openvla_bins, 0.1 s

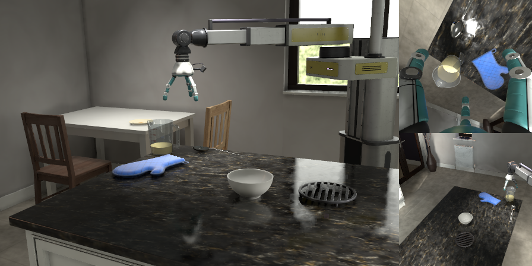R -68 -159 1773, 3 97 23, -34 22 -91, 142, tips 0 -82 147, 71 41 147, -71 41 147. Camera 509, -3 -97 -23

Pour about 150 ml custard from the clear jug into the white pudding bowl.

110 126 137 128 133 131 255 128 128 128 128 128 128 128 128 128
